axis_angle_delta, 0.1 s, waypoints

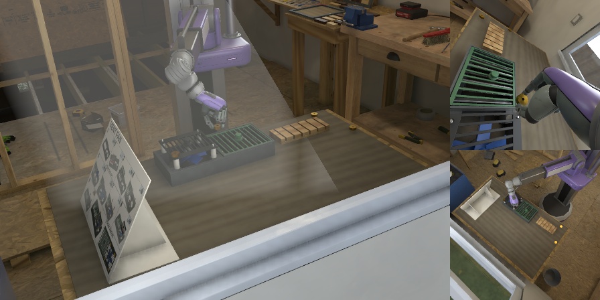R 737 -113 167, 3 -1 -100, 32 95 0, 4, tips 15 29 122, 15 65 122, 7 32 70, -8 29 65, -17 31 57. Base. Camera 2174 -436 870, -85 20 -48, 27 96 -7

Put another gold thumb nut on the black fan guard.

position: -6.1 -2.7 0.0; rotation: 0.00 0.08 1.00 18.6; gripper: 0.0; thumb: 0.1 1.2 -0.3; index: 0.1 -1.1 -0.3; middle: 0.0 0.0 0.0; ring: 0.0 0.0 -0.1; little: 0.1 0.0 0.1
base: -0.1 0.0 0.0
